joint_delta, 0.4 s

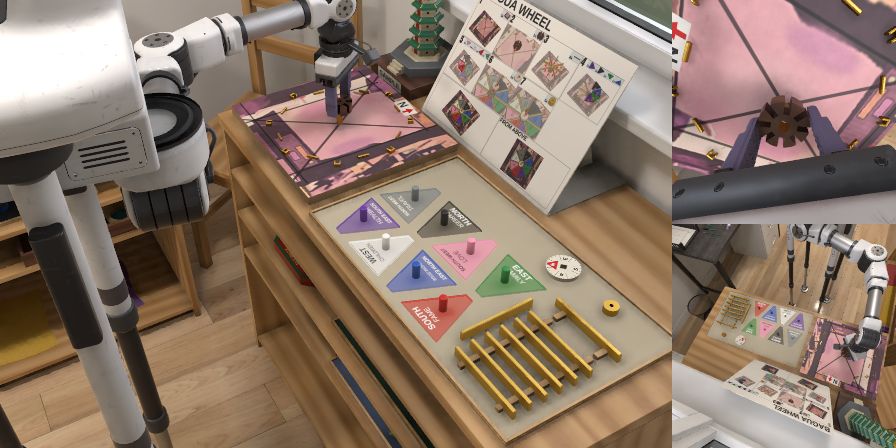R joints -89 88 89 75 92 91 55, 621 479 71, -1 0 -100, -66 -75 1, 55. Torso joints 603. Base. Camera 243 -871 939, 19 74 -65, 96 -29 -4

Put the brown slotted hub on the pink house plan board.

R500490509499508489501490 B500500500
